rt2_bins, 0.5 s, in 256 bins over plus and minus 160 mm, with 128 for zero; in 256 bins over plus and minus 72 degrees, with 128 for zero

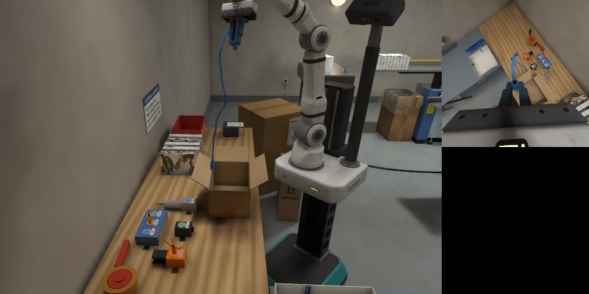R 460 -94 731, 40 20 -89, 25 -96 -11, 13. Base. Camera 1218 620 841, -63 -65 -43, -72 70 -1

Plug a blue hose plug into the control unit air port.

0 198 194 122 132 112 127 254 128 128 128
